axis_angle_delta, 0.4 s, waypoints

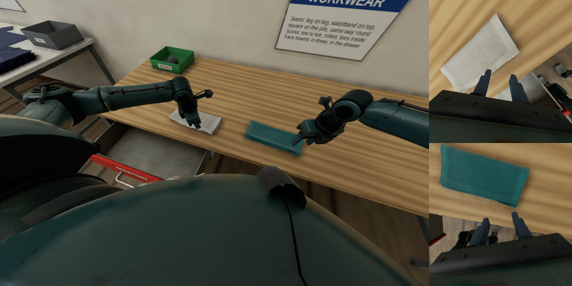R 502 -177 942, 16 8 -98, 38 -92 -2, 48. L 488 250 913, 30 -1 -96, -79 -57 -23, 40. Base. Head 20 55. Camera 97 25 1379, 54 20 -82, 34 -94 0

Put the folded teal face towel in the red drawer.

right position: 3.9 -2.1 -2.2; rotation: 0.16 -0.06 -0.98 13.8
left position: 5.6 -12.0 -0.7; rotation: -0.36 0.18 0.91 25.9; gripper: 4.4
base: 0.0 0.0 0.0
